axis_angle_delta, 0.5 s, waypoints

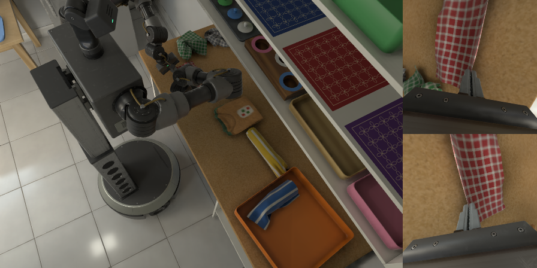R 421 -45 867, 45 18 -87, 89 -7 45, 2. L 432 124 866, 42 -24 -88, -89 7 -44, 2. Base. Camera -63 -752 2175, 27 35 -90, 82 -57 2

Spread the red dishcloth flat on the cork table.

right position: -2.1 0.2 -0.4; rotation: -0.01 -1.00 0.05 0.5; gripper: 0.0
left position: -2.0 0.2 -0.4; rotation: -0.17 -0.99 0.00 0.6; gripper: 0.0
base: 0.0 0.0 0.0
